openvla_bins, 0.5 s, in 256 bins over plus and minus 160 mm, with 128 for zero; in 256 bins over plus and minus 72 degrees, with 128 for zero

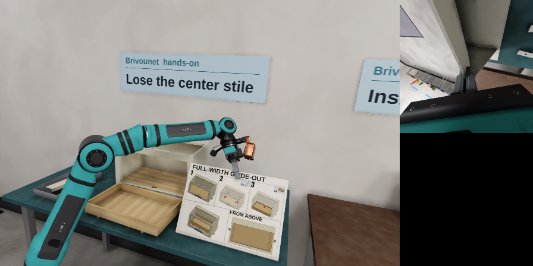R 161 184 1053, 21 91 -35, 27 29 92, 3. Base. Camera 687, 4 -97 -26

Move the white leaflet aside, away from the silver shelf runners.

132 108 116 128 125 127 0 128 128 128
